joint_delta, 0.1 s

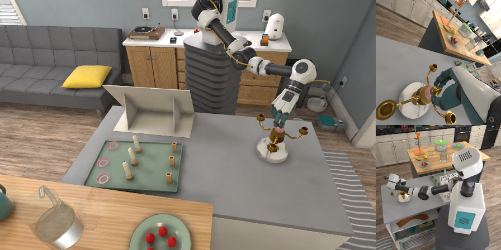R joints 53 5 47 -34 -98 83, 597 -386 185, 0 0 -100, -4 -100 0, 24, tips 16 27 125, 24 66 125, 6 65 125, -10 42 56, -22 42 51. Torso joints 462. Base. Camera 754 -1138 798, -50 54 -68, 75 66 -3

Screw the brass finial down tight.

R417519661560565273506t499498500i500503500m500504500r500500500l501499501 B500500500
